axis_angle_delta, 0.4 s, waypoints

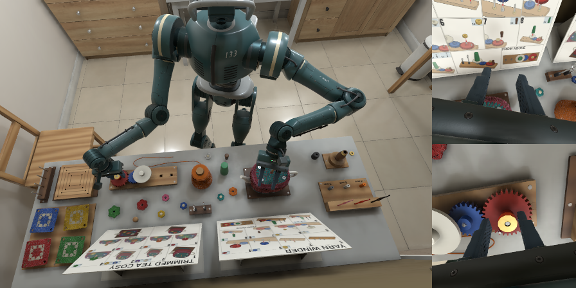R 570 -350 74, 0 1 -100, 40 -91 -1, 41. L 485 294 230, 71 1 -71, 1 -100 -1, 40. Base. Camera 756 190 1052, -42 -13 -90, -26 96 -2

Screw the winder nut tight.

right position: 0.0 0.0 0.0; rotation: 0.00 0.00 1.00 44.9; gripper: 4.1
left position: 0.0 0.0 0.0
base: 0.0 0.0 0.0
